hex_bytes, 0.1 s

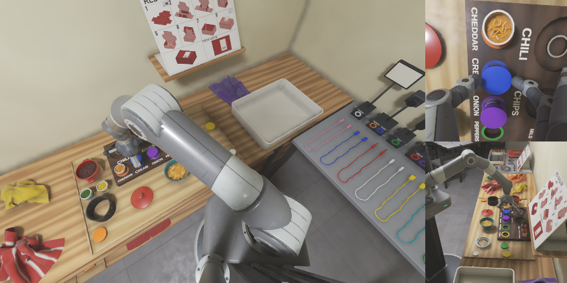R -405 836 387, -10 99 -7, -53 0 85, 54, tips 0 -39 176, 30 116 165, 0 39 178, -30 115 164. Base. Camera 923, 0 86 51, 100 0 0

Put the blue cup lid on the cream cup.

8028017FC800800800A948007DE8068007EA81D8008207FD800800800800800800
